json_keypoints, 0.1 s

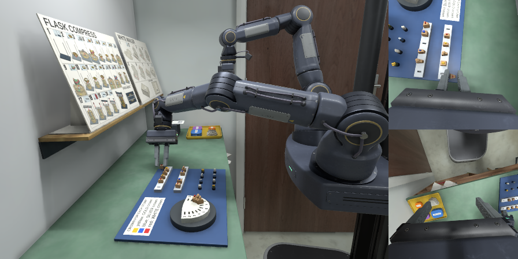R 410 -205 258, 0 0 -100, 0 100 0, 110. L 631 113 38, -7 50 -86, 99 13 0, 20. Camera 325 804 368, 24 -93 -27, -97 -23 -5
{"right": {"points": [410.6, -204.9, 378.3, 410.3, -269.8, 258.3, 410.3, -139.8, 258.4]}, "left": {"points": [638.8, 53.5, 141.3, 650.7, 115.8, 37.5, 611.1, 110.8, 37.6]}}

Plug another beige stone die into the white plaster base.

{"right": {"points": [410.7, -204.9, 378.3, 410.4, -269.9, 258.3, 410.5, -139.9, 258.3]}, "left": {"points": [638.8, 52.8, 140.6, 640.9, 113.9, 36.8, 621.1, 111.4, 36.9]}}
